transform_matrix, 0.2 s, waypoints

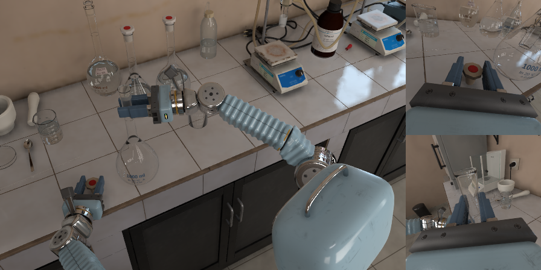R 574 156 273, 40 92 -5, 92 -40 0, 26. L 569 286 48, 86 -47 -18, -48 -88 0, 41. Camera -173 334 939, 61 -33 -72, -48 -88 0
right matrix: 0.021 0.916 0.399 0.574 0.050 -0.400 0.915 0.156 0.999 0.001 -0.054 0.273; gripper: 0.026
left matrix: 0.155 -0.482 0.862 0.569 -0.086 -0.876 -0.474 0.286 0.984 -0.001 -0.177 0.048; gripper: 0.041

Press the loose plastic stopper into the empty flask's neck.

right matrix: 0.022 0.916 0.400 0.574 0.048 -0.400 0.915 0.156 0.999 -0.001 -0.053 0.274; gripper: 0.000
left matrix: 0.155 -0.482 0.862 0.564 -0.086 -0.876 -0.474 0.286 0.984 -0.001 -0.177 0.082; gripper: 0.031
